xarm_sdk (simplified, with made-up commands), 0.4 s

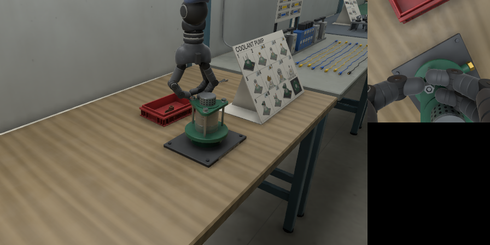R 205 -862 145, 1 0 -100, -97 25 -1, 7, tips 0 -17 159, 15 5 157, -15 20 162. Base. Camera 707 -111 520, -47 -75 -46, -85 53 0
arm.set_servo_cartesian([205.4, -862.1, 144.9, -179.6, 0.0, -104.7])
arm.set_gripper_position(38)
arm.move_thumb(0.0, -16.7, 158.9)
arm.move_index(15.2, 4.8, 156.8)
arm.move_middle(-15.2, 20.3, 161.6)
base.move(0.0, 0.0, 0.0)

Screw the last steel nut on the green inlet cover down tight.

arm.set_servo_cartesian([205.6, -862.2, 144.1, -179.6, 0.0, -104.7])
arm.set_gripper_position(150)
arm.move_thumb(0.0, -23.7, 158.3)
arm.move_index(15.2, 20.8, 159.8)
arm.move_middle(-15.2, 29.9, 159.0)
base.move(0.0, -0.1, 0.0)
